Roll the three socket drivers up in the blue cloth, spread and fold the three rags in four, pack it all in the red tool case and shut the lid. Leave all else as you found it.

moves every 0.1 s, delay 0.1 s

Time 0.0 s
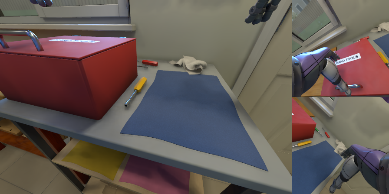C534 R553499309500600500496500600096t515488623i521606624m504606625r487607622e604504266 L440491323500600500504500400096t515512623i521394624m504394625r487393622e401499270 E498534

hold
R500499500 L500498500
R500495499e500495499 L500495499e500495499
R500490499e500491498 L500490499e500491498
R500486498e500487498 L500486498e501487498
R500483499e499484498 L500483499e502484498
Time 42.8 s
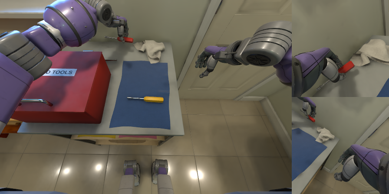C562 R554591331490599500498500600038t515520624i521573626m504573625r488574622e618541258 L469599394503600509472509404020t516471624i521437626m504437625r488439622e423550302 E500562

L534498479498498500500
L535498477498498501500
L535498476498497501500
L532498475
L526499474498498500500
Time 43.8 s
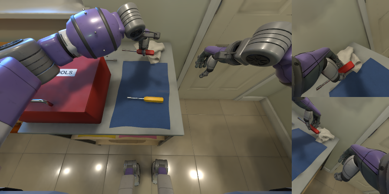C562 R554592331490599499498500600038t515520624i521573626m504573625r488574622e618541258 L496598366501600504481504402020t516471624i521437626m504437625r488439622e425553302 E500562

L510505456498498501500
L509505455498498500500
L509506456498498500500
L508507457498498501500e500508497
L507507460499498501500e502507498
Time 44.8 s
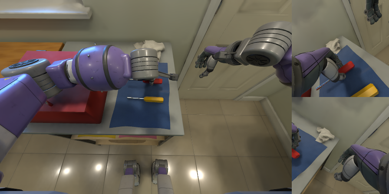C562 R554591331490599499498500600038t515520624i521573626m504573625r488574622e618541258 L504604327501600501487501401020t516471624i521437626m504437625r488439622e424563297 E500562

L504508485
L503508488
L502509491
L502508494499500500500
L502509496e501502499
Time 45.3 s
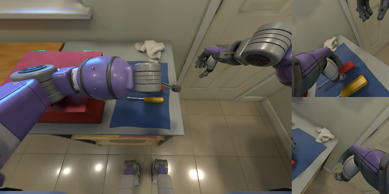C562 R554592331490599499498500600038t515520624i521573626m504573625r488574622e618541258 L505608321500600501487501401020t516471624i521437626m504437626r488439621e426567295 E500562

L502509497
L501508498
L500508498
L500507497
L500497498500500500500
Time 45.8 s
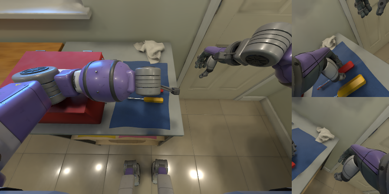C562 R553592331490599499498500600038t515520624i521573626m504573625r488574622e617541258 L505612321500600500487500401020t515471624i521437626m504436626r488439621e426568294 E500562

R499499499
L500496498500500500500
Lt499482494m500504498r500503499
hold
L500500498500500500500e500497501
Le499494503
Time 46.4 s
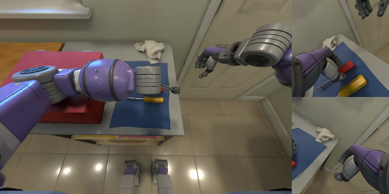C562 R554592331490599499498501600038t515520624i521573626m504573625r488574622e618541258 L505611322500600501488501401020t515471624i521437626m504437625r487439621e426567295 E500562

L499500499e499491505
Le499491505
hold
hold
hold
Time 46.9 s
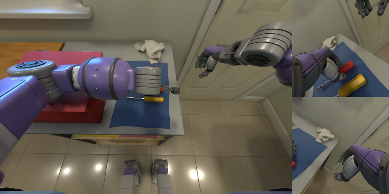C562 R554592331490599500498500600038t515520624i521573626m504573625r488574622e618541258 L505611322500600501488501401019t515471624i521437626m504437625r487439621e426564297 E500562

hold
L500500500e500495503
Le501482509
Le502470514
Le504464516
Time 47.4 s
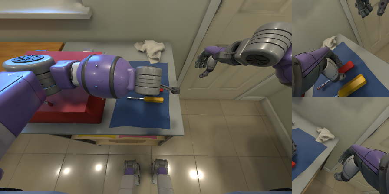C562 R554592331490599500498500600038t515520624i521573626m504573625r488574622e618541258 L505611322500600501488501401019t515471624i521437626m504437625r487439621e426561299 E500562

Le506463515
Le509462513
Le511463511
Le513463510
Le509475506
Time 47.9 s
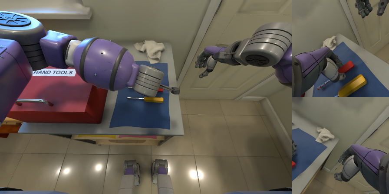C562 R554592331490599500498500600038t515520624i521573626m504573625r488574622e618541258 L505611322500600501488501401019t515471624i521437626m504437625r487439621e430542306 E500562

hold
hold
hold
L500501499
L500503499
L500505498499500500500
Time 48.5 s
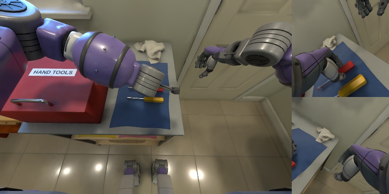C562 R554592331490599500498500600038t515520624i521573626m504573625r488574622e618541258 L505611322500600501488501401019t515471624i521437626m504437625r487439621e432536307 E500562

L501506498
L501505498
L500504499
hold
hold
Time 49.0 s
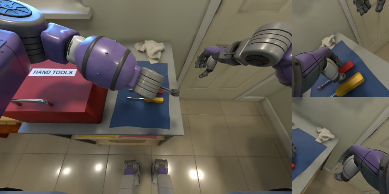C562 R554592331490599500498500600038t515520624i521573626m504573625r488574622e618541258 L505614321500600500488500401019t515471624i521437626m504437625r487439621e432538307 E500562

Lm500503499r501503499
hold
Lt499487496i500509497m500502499r501502499
Lt499496499i500503499m500501500r500501500
Lt500501500i500499500m500499500r499500500
Lt500501500i500498500r499499500
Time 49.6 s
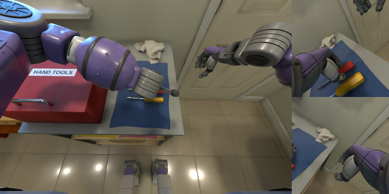C562 R554592331490599500498500600038t515520624i521573626m504573625r488574622e618541258 L505614321500600500488500401021t515472624i521436626m504436626r488439621e432538307 E500562

Lt500501500i500498500m500498500r500498500
Lt500502500i500498500m500497500r500497500
Lt500504500i500496500m500496500r500496500
Lt500502500i500496500r500494500
hold
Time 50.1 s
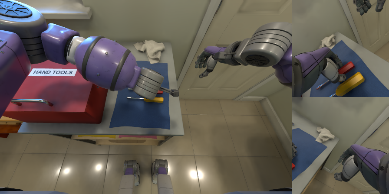C562 R554592331490599500498500600038t515520624i521573626m504573625r488574622e618541258 L505614321500600500488500401028t515475624i521432626m504432626r487435621e432538307 E500562

Li500499500
hold
Li500501500
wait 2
L500494500499500500500
L500487500
L499482501499500500500e498486501
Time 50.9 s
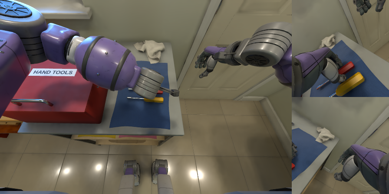C562 R554592331490599499498500600038t515520624i521573626m504573625r488574622e618541258 L505613321500600499488499401029t515476624i521431626m504431626r487431621e432537307 E500562

L499481501498499500500e497484501
L499482502
L498483503498499500500
L495486507497499501500
L492487513497498501500t500501500i500499500m500499500r500499500
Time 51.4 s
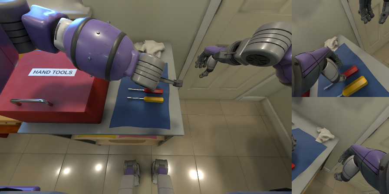C562 R554592331490599500498500600038t515520624i521573626m504573625r488574622e618541258 L505604321500600497489497401029t515476624i521431626m504431626r487431621e430531307 E500562

L488488521496497500500
L484489528496497500500i500498500m500498500r500498500
L480489534495497500500t500501500e486489495
L477490538495496501500t500502500m500498500r500498500e487489495
L475492540496496501500e488493495
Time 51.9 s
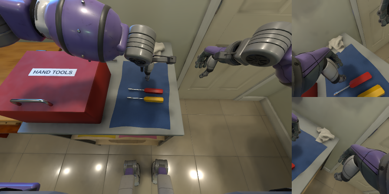C562 R554592331490599499498500600038t515520624i521573626m504573625r488574622e618541258 L498597333500599490493490401032t515477624i521430626m504430626r487429622e424526305 E500562

L474493540496497500500i500498500r500498500e488496495
L475496536497497500500m500499500r500499500
L474496533498497500500t500501500m500499500r500499500
L475499529498498500500
L474501526t500502500i500499500m500498500r500499500
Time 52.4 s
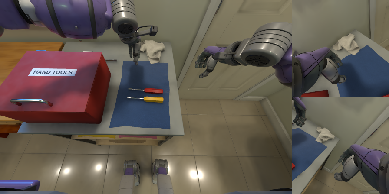C562 R554592331490599499498500600038t515520624i521573626m504573625r488574622e618541258 L485594352500599483499483401036t515478624i521428626m504428626r487427622e418524303 E500562

L474502525499499500500r500499500
L472501526499498500500i500498499r500498500
L471502525t500501500e497501499
L471502524499499500500t501502500m500499500
L471502521i500499500r500499500
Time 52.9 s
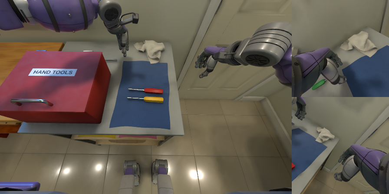C562 R554592331490599500498500600038t515520624i521573626m504573625r488574622e618541258 L471595365501598480502480402039t514480624i521426625m504426626r487425622e415526302 E500562

L470504517500499500500
L470504512500499500500
L469504508
L469506504
L467508501e485503492
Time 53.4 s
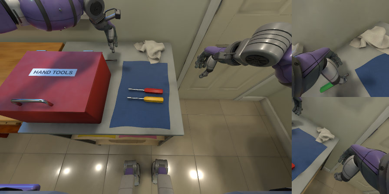C562 R554592331490599500498500600038t515520624i521573626m504573625r488574622e618541258 L455597373501598479503479402042t515482624i521425625m504425626r487424622e411528300 E500562

L465510499e484503491
L465511498e484504490
L466512498e485506490
L469512498e487506490
L474511498e490505492
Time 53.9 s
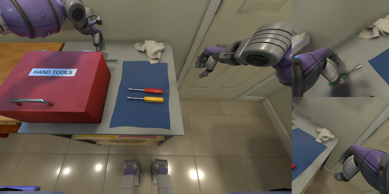C562 R554592331490599500498500600038t515520624i521573626m504573625r488574622e618541258 L437602373501598479503479402042t515482624i521425625m504425626r487424622e403530295 E500562

L480509498
L489506498
L496502500
hold
hold
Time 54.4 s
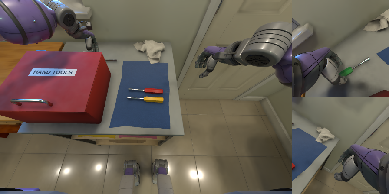C562 R554592331490599499498500600038t515520624i521573626m504573625r488574622e618541258 L429605372501598479503479402042t515482624i521425625m504425626r487424622e400532292 E500562

L501506499
L500512499
L500517499
L500517499t500499500m500501499r500501500
L500515499i500501500
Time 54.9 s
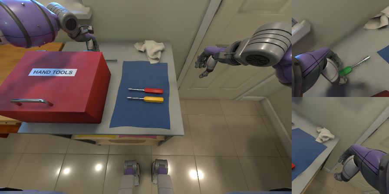C562 R554592331490599500498500600038t515520624i521573626m504573625r488574622e618541258 L429610372501598479503479402042t515482624i521425625m504425626r487424622e400534292 E500562

L500510499t500498500i500502500m500502500r500502500
L500506500t500497500i500501500m500501500r500502500
L500503500t500491499i500504500m500502500
Lt500498500i500501500m500501500
Lt500501500
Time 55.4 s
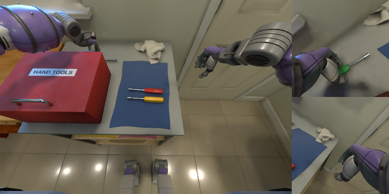C562 R554592331490599500498500600038t515520624i521573626m504573625r488574622e618541258 L429615372501598479503479402036t515478624i521427625m504427625r487427622e401537293 E500562

Lt499501500i500502500m500502500r500503500
Lt500497500i500502500m500501500
L500501500t500499500i500501500m500502500r500502500
Lt500496500i500502500
Lt500492498i500505499m500503499r500502500
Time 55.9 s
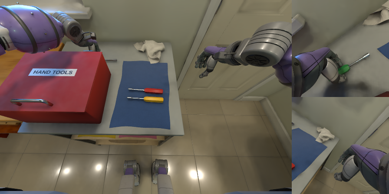C562 R554592331490599500498500600038t515520624i521573626m504573625r488574622e618541258 L429615372501598479503479402031t515475624i521430625m504429625r487429622e401537293 E500562

Lt500501500i500499500m501500500
Lt500496499i500502500m500502500
Lt501492499i500504500m500503500r500502500
Lt501488497i500507498m500504499r501500500
Lt501491498i500506499r500504500
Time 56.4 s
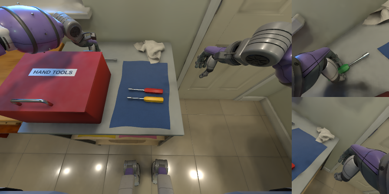C562 R554592331490599500498500600038t515520624i521573626m504573625r488574622e618541258 L429615371501598479503479402023t515470623i521433625m504432625r487432622e401537293 E500562

Lt500495499i500505499r500505500
hold
Lt500489497i499508498m500504499r500502499
Lt501486496m500504499r500502499
Lt501485496i500508498
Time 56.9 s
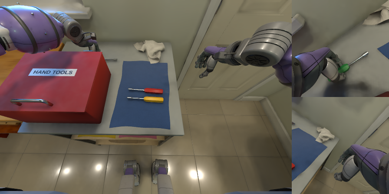C562 R554592331490599500498500600038t515520624i521573626m504573625r488574622e618541258 L429615372501598479503479402021t516470624i521434625m504434624r487435622e401537293 E500562

Li500509498r500501500
Lm500504500
Lm500504499
L500499500t500486495r500502499
L501490500
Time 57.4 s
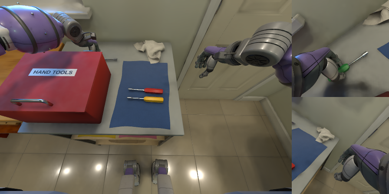C562 R554592331490599500498500600038t515520624i521573626m504573625r488574622e618541258 L429615372501598479503479402020t516469624i521434625m504434625r487434622e401537293 E500562

L501480501
L502472502
L504471502e499484500
L505473502
L507478501
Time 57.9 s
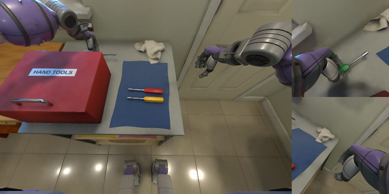C562 R554592331490599500498500600038t515520624i521573626m504573625r488574622e618541258 L430605372501598479503479402020t516469623i521434625m504434625r487435621e400532292 E500562

L512485500
L519489500
L530492499501501500500
L540493498
L546494497502501500500e517493512
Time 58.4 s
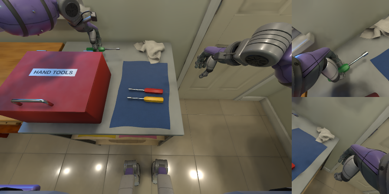C562 R554592331490599499498500600038t515520624i521573626m504573625r488574622e618541259 L438597372501598480502480402020t516469623i521434625m504434625r487435621e402529294 E500562

L551494497502501500500
L549496496502501500500
L548496496503501500500
L540498496503501500500
L532498495503502500500t499486496r501501500e514497507
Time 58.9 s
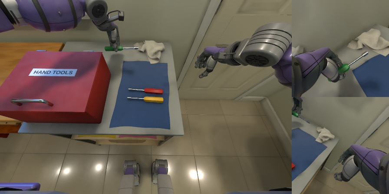C562 R554592331490599499498500600038t515520624i521573626m504573625r488574622e618541259 L463595371500599483501483401020t516469623i521434625m504434625r487435621e412527300 E500562

L523500491503502500500e508496504
L517500485503502500500
L514502476503502500500
L512504469503502499500
L512505463504502499500
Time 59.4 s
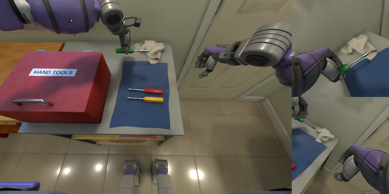C562 R554592331490599500498500600038t515520624i521573626m504573625r488574622e618541258 L475595364499599489498489401020t515469624i521434625m504434625r488434622e415526302 E500562

L510506459504502500500e488500494
L511507454504503500500e491501495
L509507455503503500500e491503495
L508508455503502500500e493506496
L505509457502502500500e495508497
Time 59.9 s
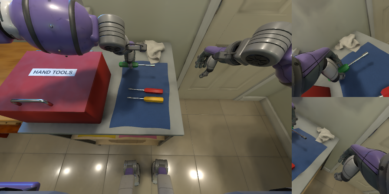C562 R554592331490599500498500600038t515520624i521573626m504573625r488574622e618541258 L481598343500600497493497400020t515469624i521434625m504434625r488434622e409527299 E500562

L504508463e498507499
L503508467501501500500e498509499
L501508473e501507500
L500509476
L500510478499500500500
